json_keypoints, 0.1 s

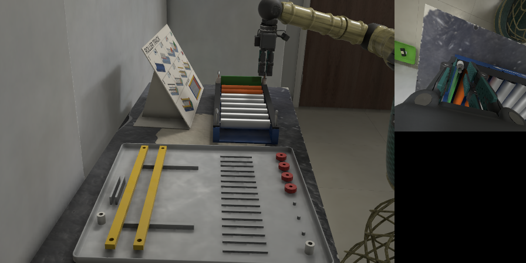R 436 -618 873, 0 0 -100, 7 100 0, 26. Base. Camera 720 989 1335, -1 -91 -41, -100 1 1
{"arm": {"points": [435.6, -618.3, 992.6, 434.6, -640.9, 872.6, 437.7, -595.0, 872.7]}, "base": [0.0, 0.0, 0.000]}

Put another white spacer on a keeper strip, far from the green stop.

{"arm": {"points": [437.3, -599.8, 1021.9, 436.0, -622.4, 901.8, 439.1, -576.5, 902.0]}, "base": [0.1, 0.0, 0.000]}
